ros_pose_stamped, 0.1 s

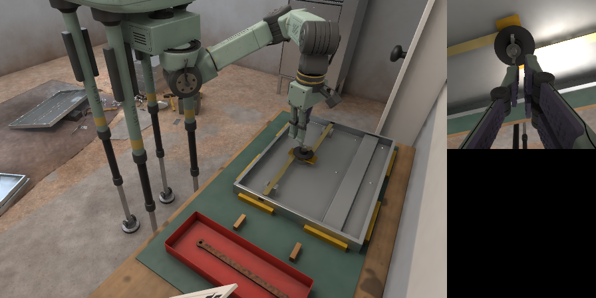R 654 0 912, 0 0 -100, -20 -98 0, 5. Base. Camera 883 -623 1346, -48 63 -61, 79 62 1
pose: {position: {x: 0.6538, y: -0.0004, z: 0.9124}, orientation: {x: -0.995, y: 0.102, z: -0.002, w: 0.001}}
gripper: {position: 0.0054}
base: {forward: 0.0000, left: 0.0000, turn_left: 0.000}

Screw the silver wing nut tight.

pose: {position: {x: 0.6742, y: 0.0064, z: 0.9114}, orientation: {x: -0.997, y: 0.076, z: -0.002, w: 0.001}}
gripper: {position: 0.0340}
base: {forward: 0.0000, left: 0.0001, turn_left: 0.000}
